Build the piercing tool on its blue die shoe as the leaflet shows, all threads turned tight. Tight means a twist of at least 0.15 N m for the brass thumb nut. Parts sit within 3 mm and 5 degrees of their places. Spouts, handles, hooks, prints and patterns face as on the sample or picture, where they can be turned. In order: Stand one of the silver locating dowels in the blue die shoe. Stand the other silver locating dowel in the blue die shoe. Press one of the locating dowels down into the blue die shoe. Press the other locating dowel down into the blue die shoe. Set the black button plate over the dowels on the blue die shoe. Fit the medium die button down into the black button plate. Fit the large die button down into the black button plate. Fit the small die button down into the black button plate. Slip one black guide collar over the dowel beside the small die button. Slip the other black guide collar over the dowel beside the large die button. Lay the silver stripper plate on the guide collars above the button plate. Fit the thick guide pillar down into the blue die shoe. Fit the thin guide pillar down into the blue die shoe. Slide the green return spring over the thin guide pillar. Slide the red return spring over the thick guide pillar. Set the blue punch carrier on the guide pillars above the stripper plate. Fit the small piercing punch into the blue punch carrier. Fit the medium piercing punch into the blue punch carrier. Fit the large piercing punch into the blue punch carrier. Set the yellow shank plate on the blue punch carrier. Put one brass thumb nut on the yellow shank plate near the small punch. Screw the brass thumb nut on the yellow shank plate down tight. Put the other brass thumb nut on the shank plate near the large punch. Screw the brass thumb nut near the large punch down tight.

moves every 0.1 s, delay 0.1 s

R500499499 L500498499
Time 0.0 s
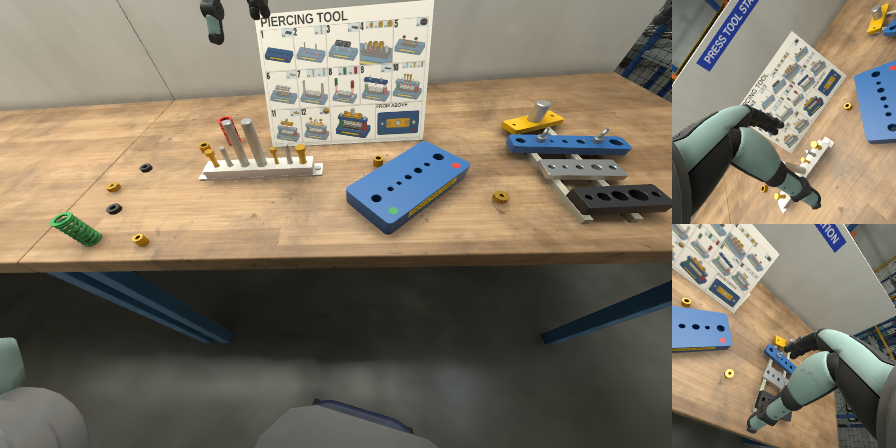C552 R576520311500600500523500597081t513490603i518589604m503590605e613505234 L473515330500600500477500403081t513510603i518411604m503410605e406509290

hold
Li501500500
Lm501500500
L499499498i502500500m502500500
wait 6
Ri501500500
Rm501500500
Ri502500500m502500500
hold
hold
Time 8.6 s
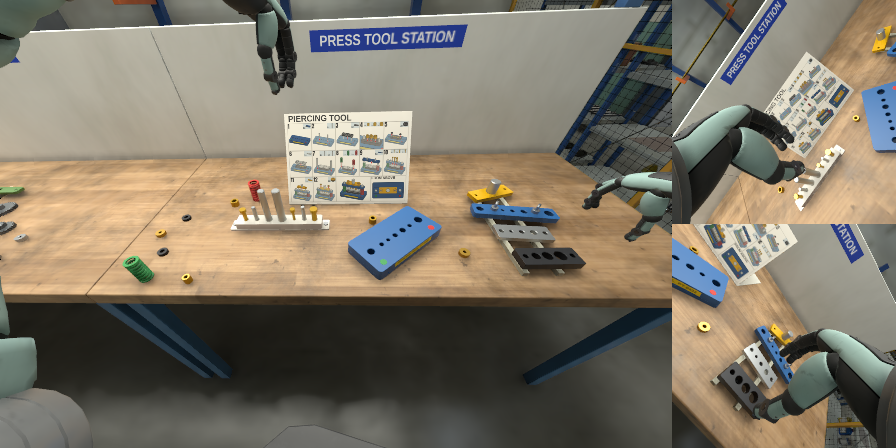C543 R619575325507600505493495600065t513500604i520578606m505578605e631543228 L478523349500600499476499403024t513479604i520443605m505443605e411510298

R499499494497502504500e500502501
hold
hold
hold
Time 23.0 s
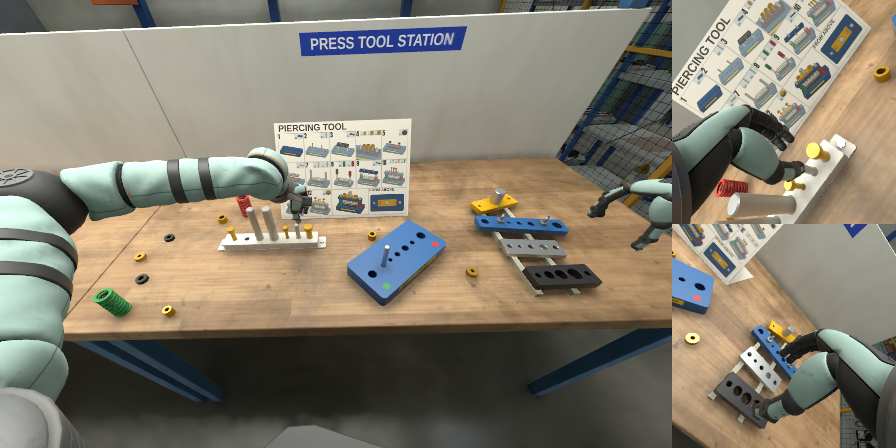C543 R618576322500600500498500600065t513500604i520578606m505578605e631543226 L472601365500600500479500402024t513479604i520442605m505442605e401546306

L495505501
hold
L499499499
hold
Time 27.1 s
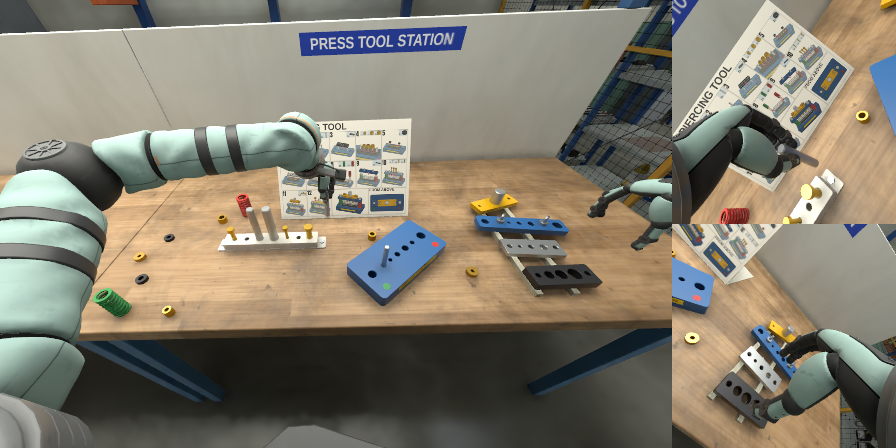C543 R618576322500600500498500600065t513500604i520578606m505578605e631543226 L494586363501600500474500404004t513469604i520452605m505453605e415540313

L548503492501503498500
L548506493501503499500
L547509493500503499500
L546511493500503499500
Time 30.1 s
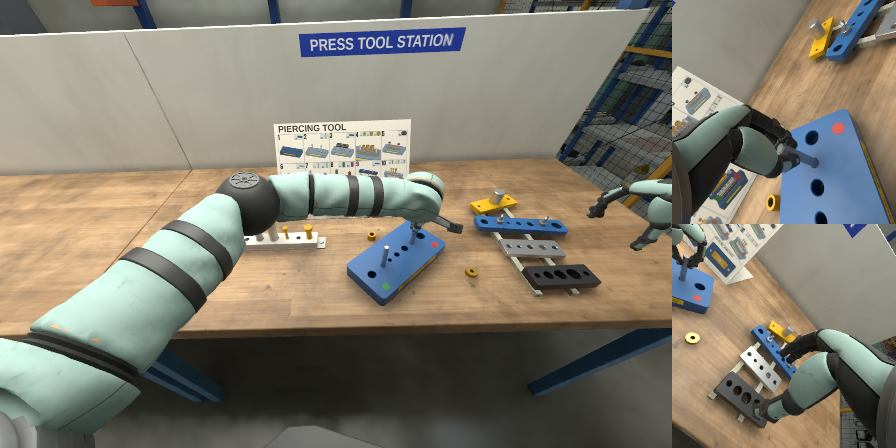C543 R618576322500600500498500600065t513500604i520578606m505578605e631543227 L547609357501600506462506408004t512469604i520452605m505453605e465554316

hold
Lt500494499i499504499m500503499
Lt500498500i500501500m500501500
L499499499t500501500i500499500m500499500
Li500499500m500499500
L499498499t500502500i500498500m500498500
L498496499t500502500i500497500m500497500
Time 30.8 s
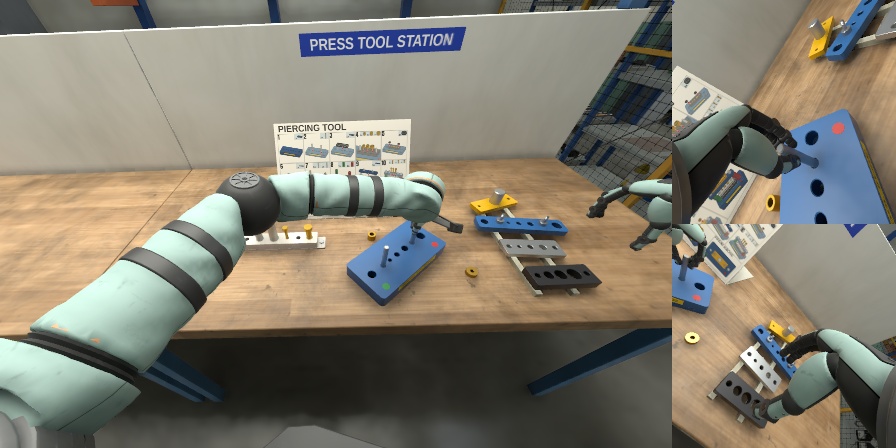C543 R618576322500600500498500600065t513500604i520578606m505578605e631543227 L547609357501600506462506408007t512471604i520451605m505451605e465554316

L498489499t500506500i500494500m500492500
L499482499t500512500i500488500m500487500
L499477499t500517500i500484500m500483500
L498477498t500519500i500481500m501482500
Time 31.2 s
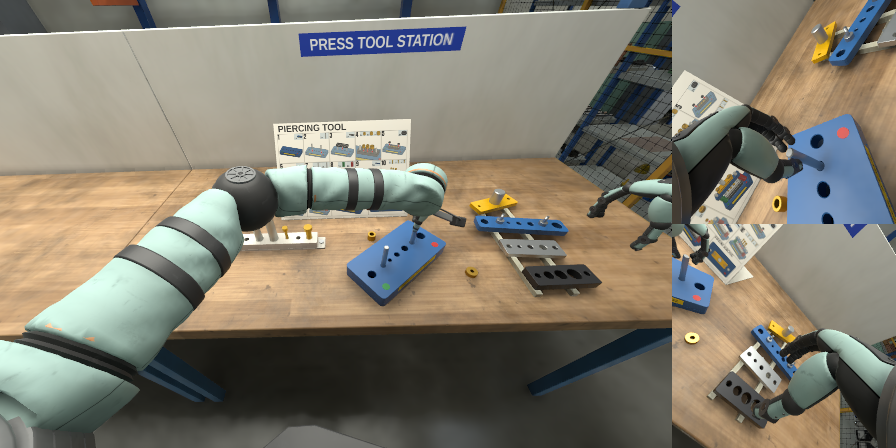C543 R618576322500600500498500600065t513500604i520578606m505578605e631543226 L547602357501600506462506408029t512481604i520440605m505439605e464551316

L498484499t501515500i500485500m501486500
Li500491500
hold
hold
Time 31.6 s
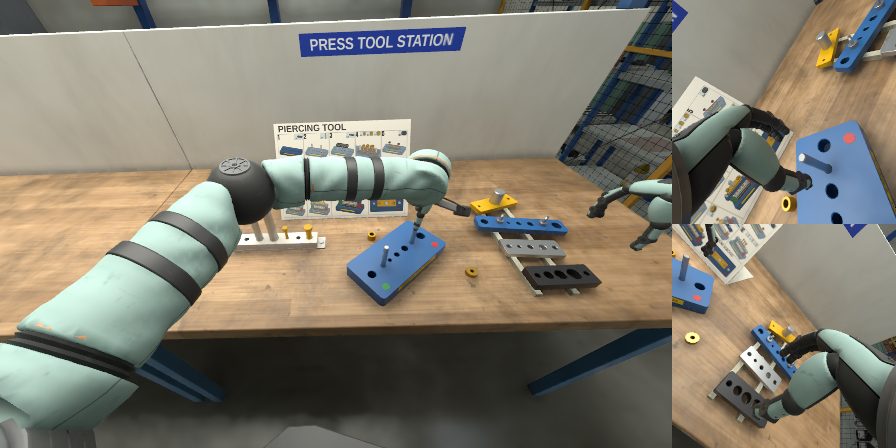C543 R618576322500600500498500600065t513500604i520578606m505578605e631543227 L547599357501600506462506408057t513496604i520426605m506426605e464549316

hold
Lt513493501i500492499m500496500
Lt537472495i501476494m500485500
Lt547451481i502467487m499468496
Lt533437466i502463478m498455485
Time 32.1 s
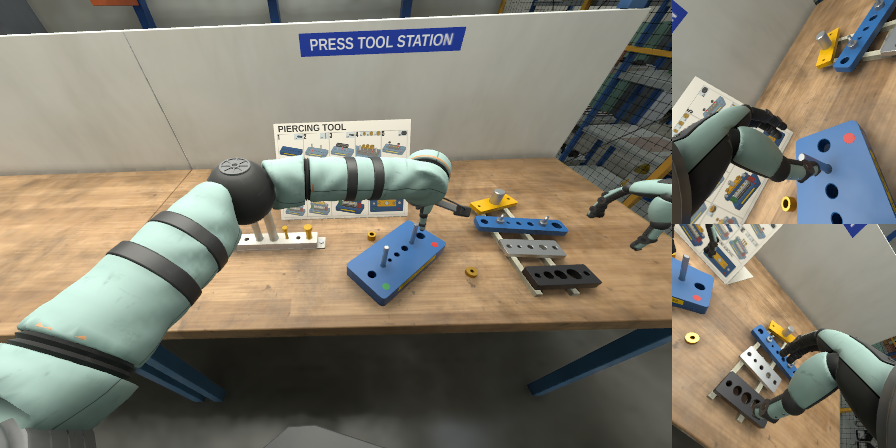C543 R618576322500600500498500600065t513500604i520578606m505578605e631543227 L547599357501600506462506408057t536484604i521411603m506417606e464549316

Lt501438461i501476482m498461481
Lt489458472
Lt486479486i500495494m499490491
Lt493492494
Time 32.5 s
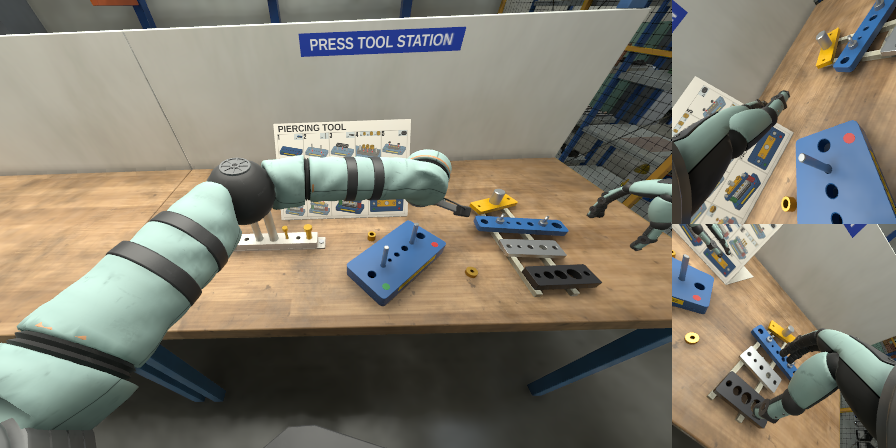C543 R618576322500600500498500600065t513500604i520578606m505578605e631543227 L547599357501600506462506408026t552416563i522381583m504372587e464549316

L499499499501499500500t495497500
L500505502505497498500
L501511505510496496500t497499500
L502516506514494495500t499500500
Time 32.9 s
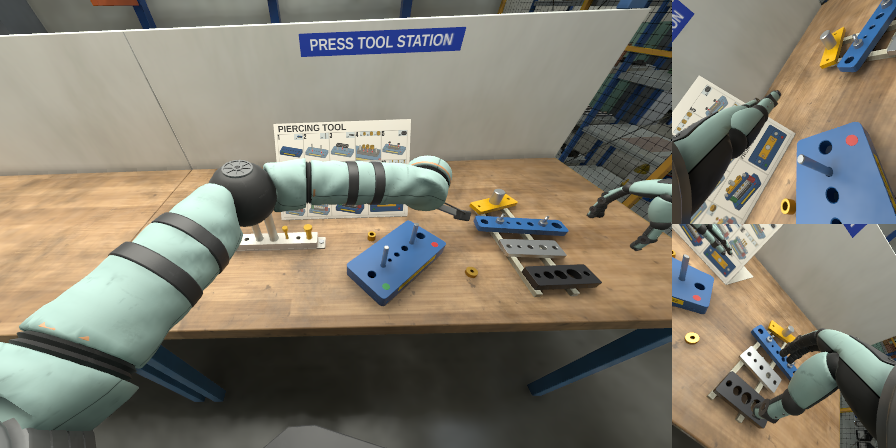C543 R618576322500600500498500600065t513500604i520578606m505578605e631543227 L548601359504599514466514407025t547413563i522380581m503371586e465551316

L503518507516493494500
L503519508516494494500t499500500
L503520508516494495500t499499500
L502522506513494496500t500500499
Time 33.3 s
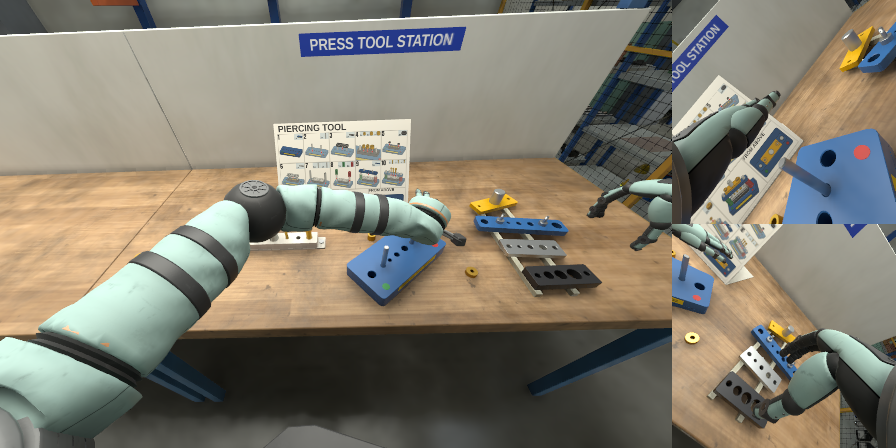C543 R618576322500600500498500600065t513500604i520578606m505578605e631543227 L550609363509593535476536410025t546413563i522380581m503371586e467557315

L501522503509496498500e514519492
L500519501505498499500e511513494
L499515499
L499511499
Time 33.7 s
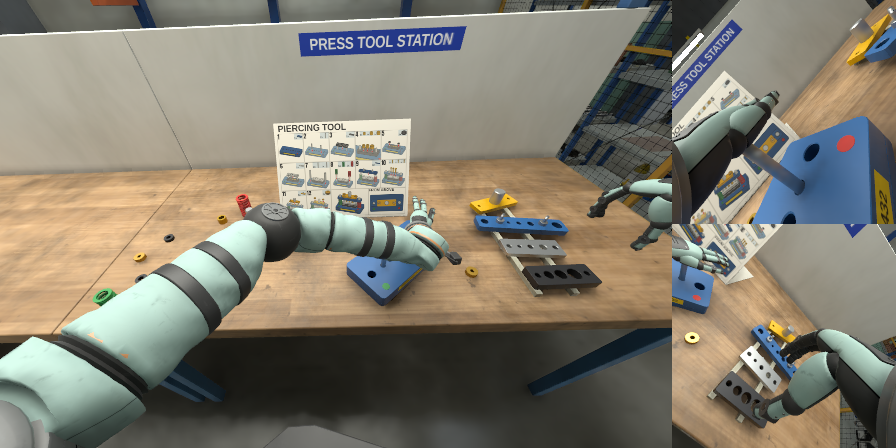C543 R618576322500600500498500600065t513500604i520578606m505578605e631543226 L551619365509588546482547413025t547413562i522380581m503371586e472565312

L499509499t499499501
L498509498
L498513499t500500501
L499516500
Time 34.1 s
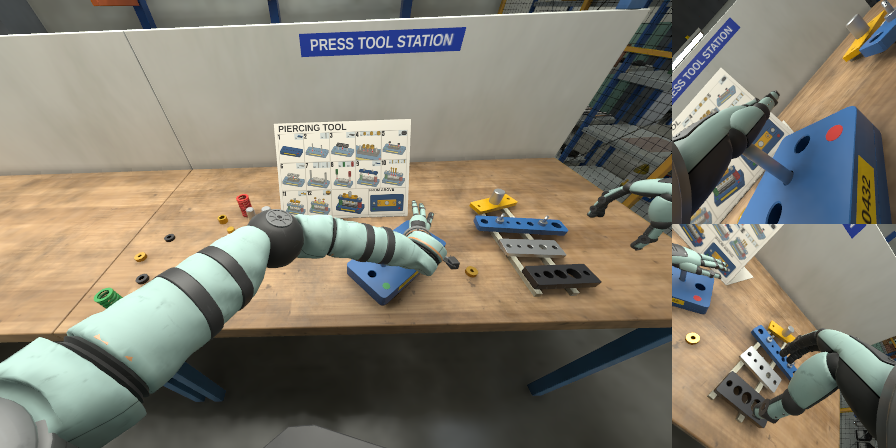C543 R618575322500600500498500600065t513500604i520578606m505578605e631543227 L551622365509588546482547413025t546413563i522380581m503371586e473568312

L500518500
L500520501
L500520501
L499516500
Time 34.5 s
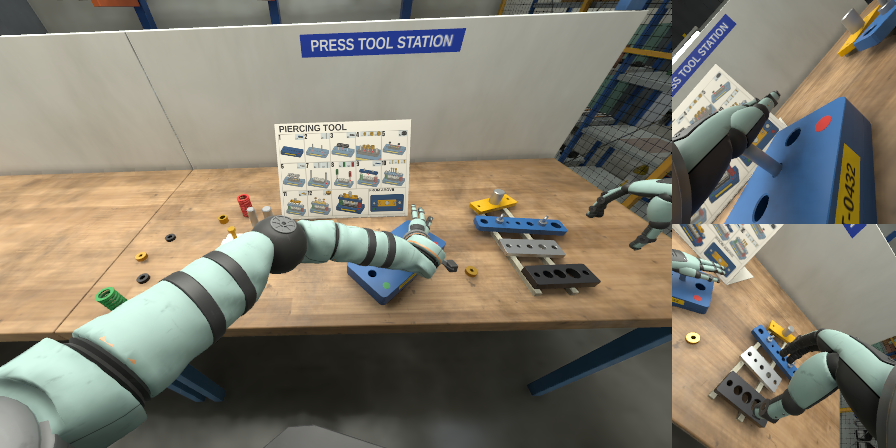C543 R619576322500600500498500600065t513500604i520578606m505578605e631544228 L551625365509589545482546413025t547413563i522380581m503371586e474570311

L498510500
L498499500
L498487500502500499500e497491503
L497471499502501499500e492481507
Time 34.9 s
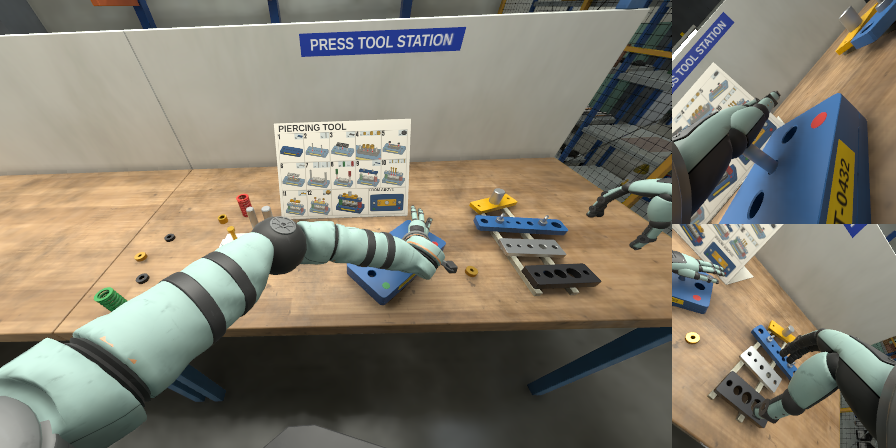C543 R618576322500600500498500600065t513500604i520578606m505578605e631544227 L551624365509589545482546413025t547413563i522380581m503371586e473569311

L492461492502503499500e483478511
L479470479501507499500e467482515
L467485468500511500500e455487515
L462495465500513500500e452491511
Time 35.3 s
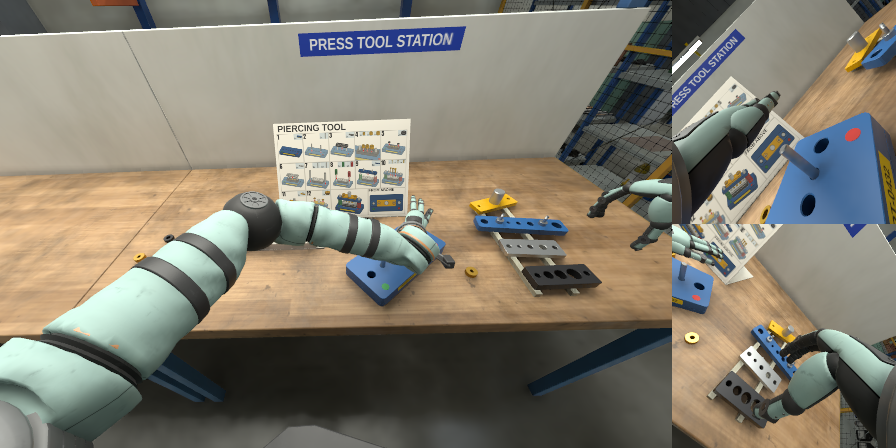C543 R618576322500600500498500600065t513500604i520578606m505578605e631543227 L545613359513588545475547416025t547413563i522380581m503371586e464562316

L464499467500512500500e456494507
L473506474499509501500e468499503
L482512483499507501500e481505500
L491514491e491507499
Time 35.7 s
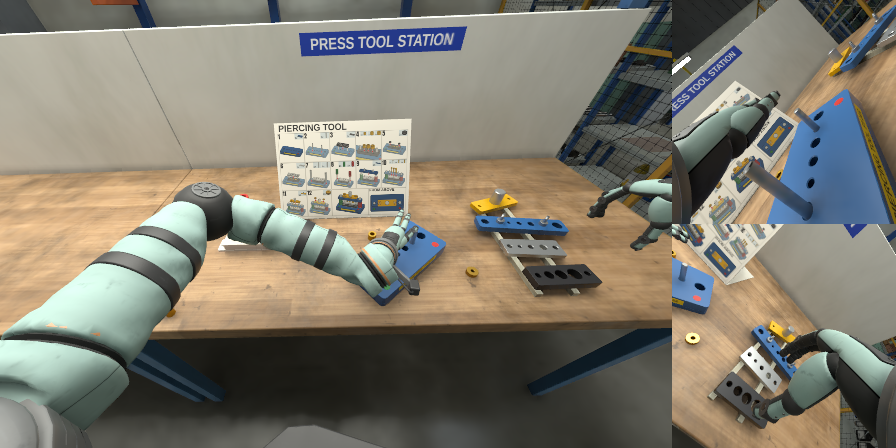C543 R618576322500600500498500600065t513500604i520578606m505578605e631543227 L532615346521588543462547421025t547413563i522380581m503371586e446560319

L496515497e500510499
L498513499e502509499
L499510499e502507499
L499510499e503507499
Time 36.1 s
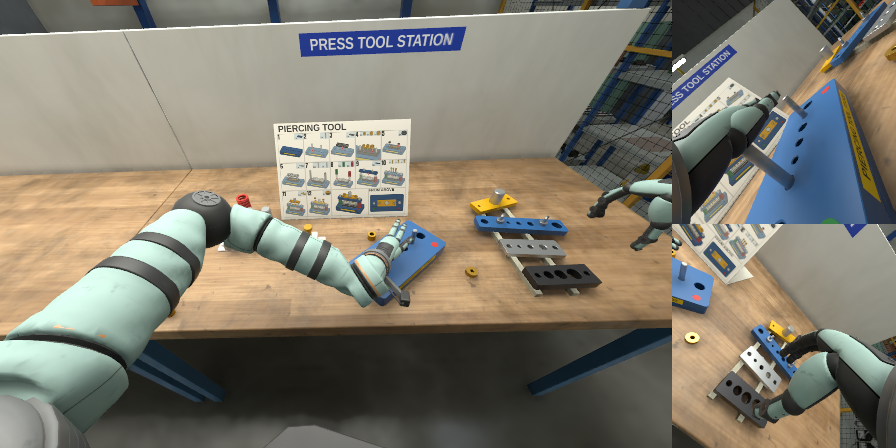C543 R618576322500600500498500600065t513500604i520578606m505578605e631543227 L531621345521588542460547421025t547413563i522380581m503371586e444564319

L498513499
L498515500
L499519501
L499521502
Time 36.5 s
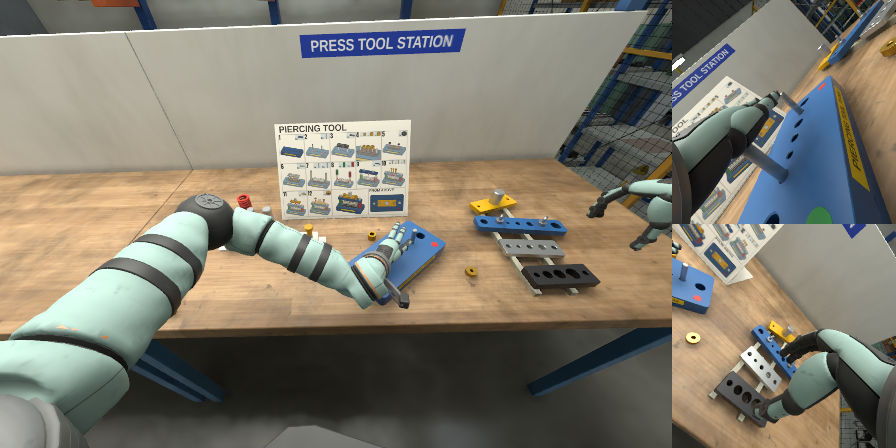C543 R619576322500600500498500600065t513500604i520578606m505578605e631544228 L531623345520589542460546421025t547413563i522380581m503371586e445565320

L499521502
L498517501
L498510500
L499500501498500500500e501496501
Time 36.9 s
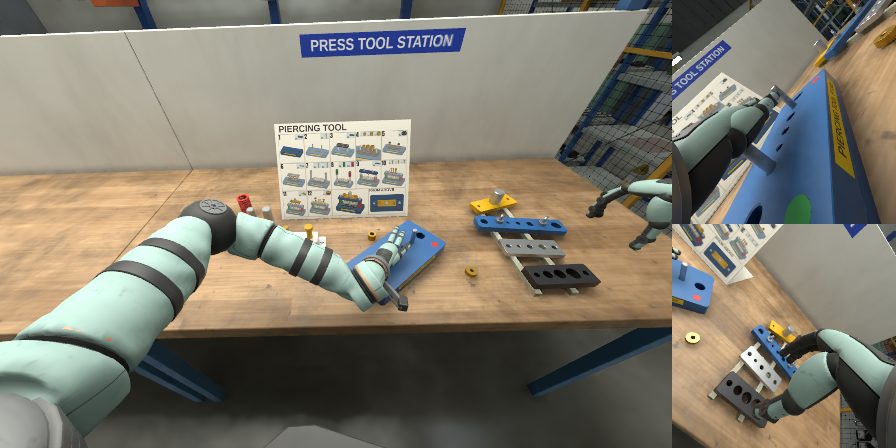C543 R618576322500600500498500600065t513500604i520578606m505578605e631544228 L531626345520589541459545421025t547413563i522380581m503371586e445567319

L499489502495500501500e501484503
L500472502493499503500e499472503
L500458500490500505500e499461503
L499455499489500505500e499459501
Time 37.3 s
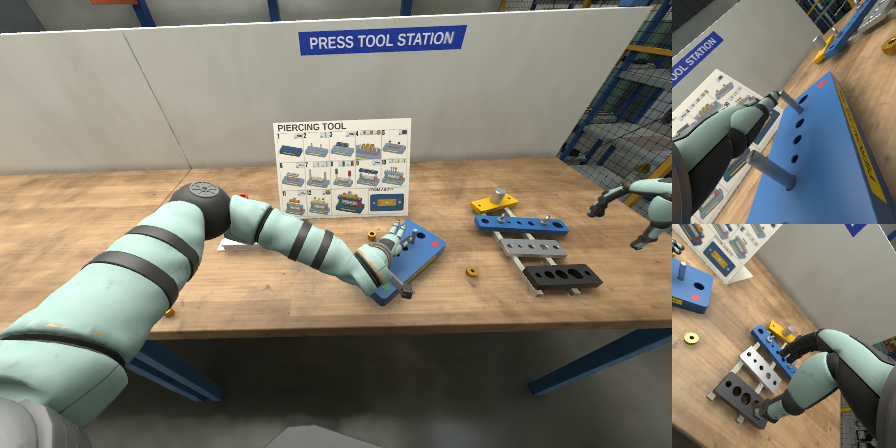C543 R618576322500600500498500600065t513500604i520578606m505578605e631543226 L531616345514594529457533416025t547413563i522380581m503371586e444555319

L499459499489500505500e501463499
L500467500491500504500
L500478500494500503500
L499488501497500502500
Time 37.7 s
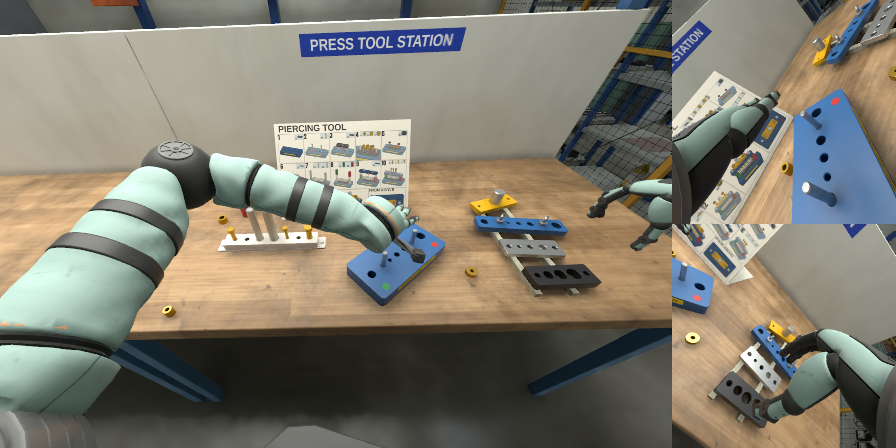C543 R618576322500600500498500600065t513500604i520578606m505578605e631543227 L531603345509598517456520413025t547413563i522380581m503371586e444544319

hold
L499498499
hold
R499498499 L499497499
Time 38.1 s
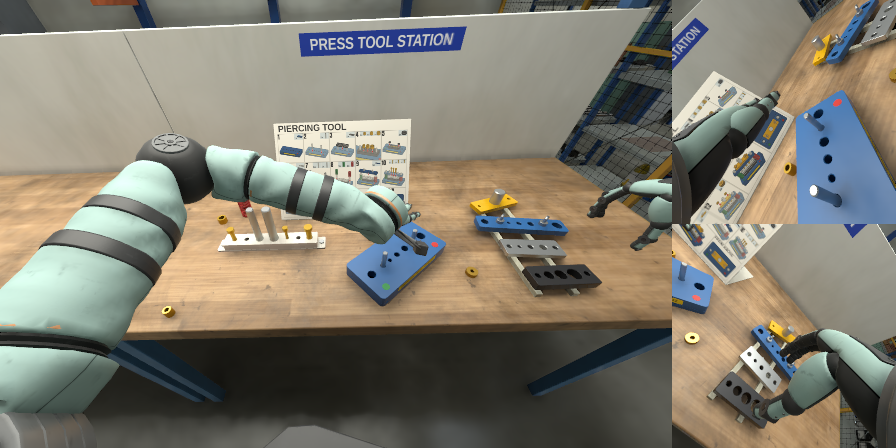C543 R618576322500600500498500600065t513500604i520578606m505578605e631543226 L531602345508598516455517412025t547413563i522380581m503371586e445541318

R503498502 L497489499
R507500506 L493480500499500500500
R511513509 L483473501
R514528511 L472469502498500501500
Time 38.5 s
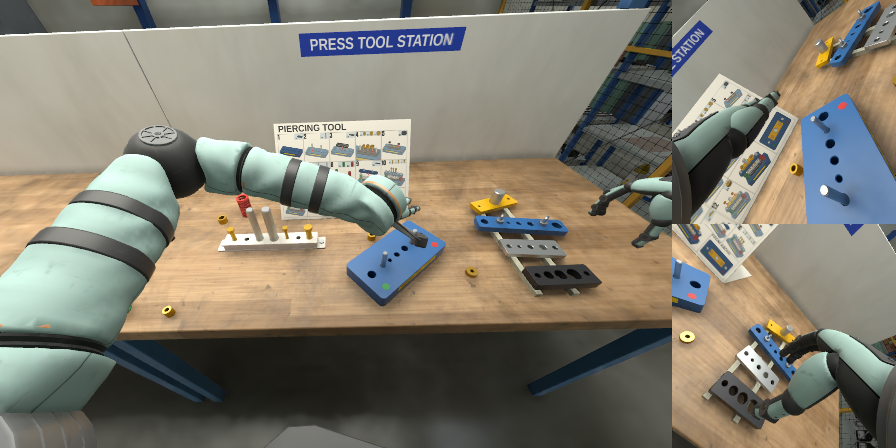C543 R622579324499600500498500600065t513500604i520578606m505578605e631545229 L527594345508599515455517412025t547413563i522380581m503371586e440536318

R513536511 L463471502
R511541509501499499500 L457474503498501501500
R509544507 L453479504497501502500
R507543505 L452484504496501502500
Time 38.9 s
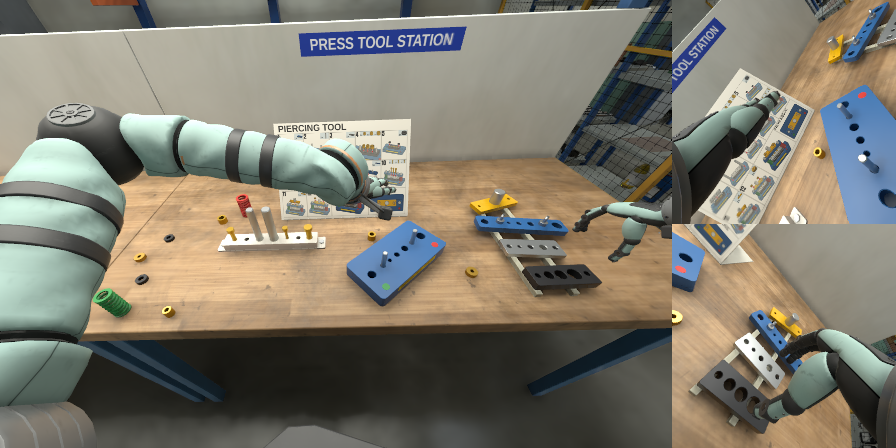C543 R627595329500600500497500600065t513500604i520578606m505578605e631552231 L512584346506599512454514412025t547413563i522380581m503371586e427531315

R505540503 L451487504496500502500e458491481
R502535502 L450489504497500502500
R500525500 L450490504497501502500
R499516499 L449491504496501502500
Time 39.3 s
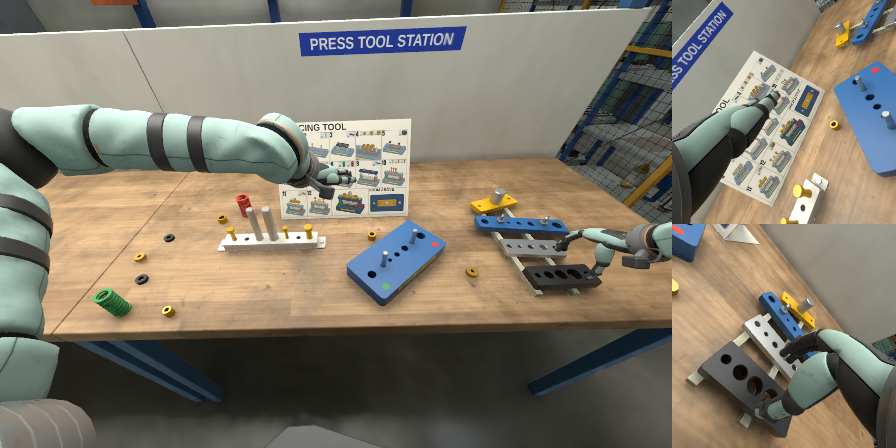C543 R629612330500600500497500600065t513500604i520578606m505578605e630561234 L491579348504600508453509412025t547413563i522380581m503371586e408527306

R499507499 L449493504496500502500
L450495503497500502500
L455495503498500502500
L461496503497500501500
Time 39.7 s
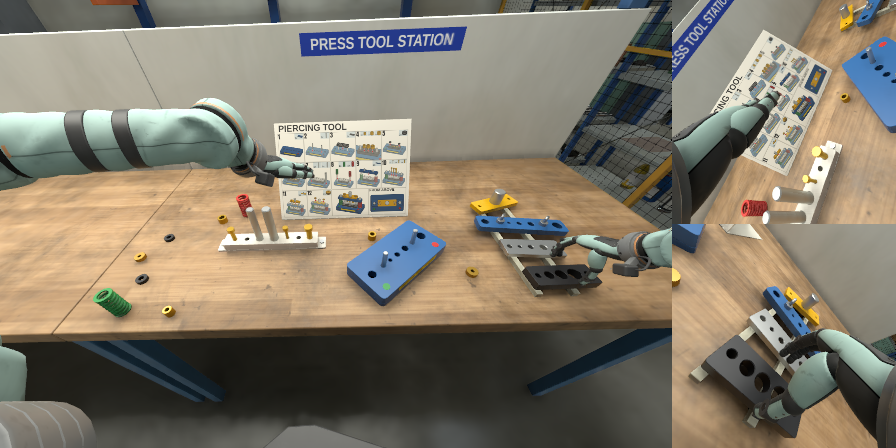C543 R630615330500600500497500600065t513500604i520578606m505578605e630564234 L469576350502600503452503412025t547413563i522380581m503371586e393527294

L470498503
L480498501499500501500
L490498500
hold
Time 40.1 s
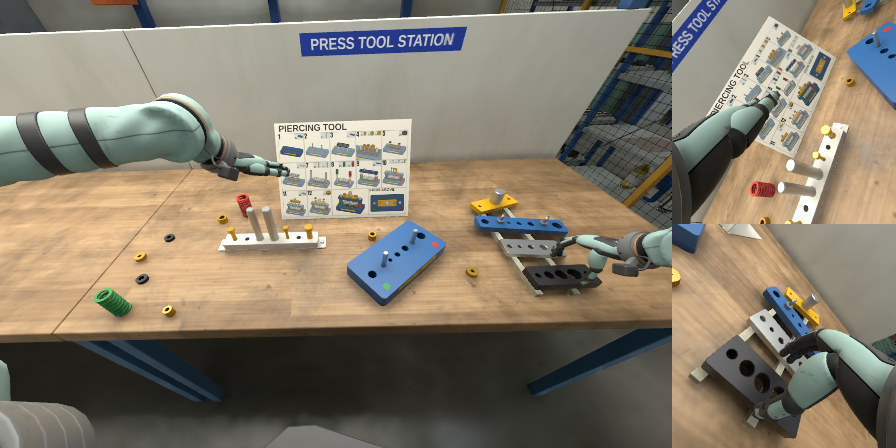C543 R630615330500600500497500600065t513500604i520578606m505578605e630564234 L457576351501600500452500412025t547413563i522380581m503371586e386528287

L500499499
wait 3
L500499499
hold
L500499499
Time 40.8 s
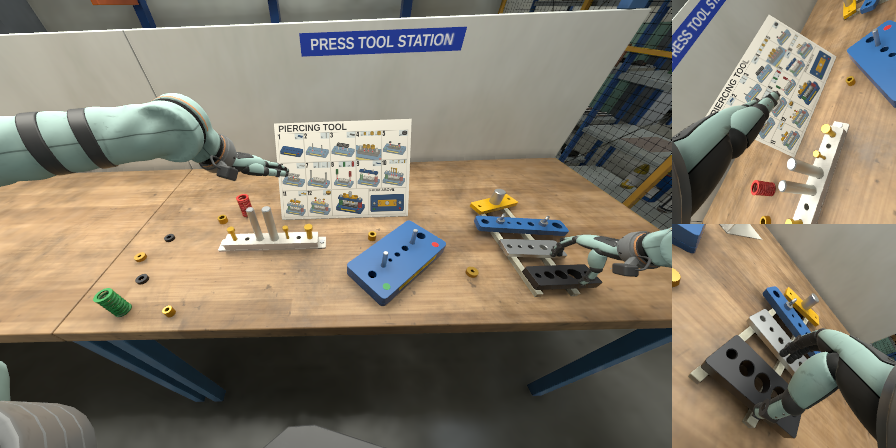C543 R630615330500600500497500600065t513500604i520578606m505578605e630564234 L458576351500600500452500412025t547413563i522380581m503371586e386528287

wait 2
R500507498
R500516497
R500517498
R500514499t500504500i500499500m500497500
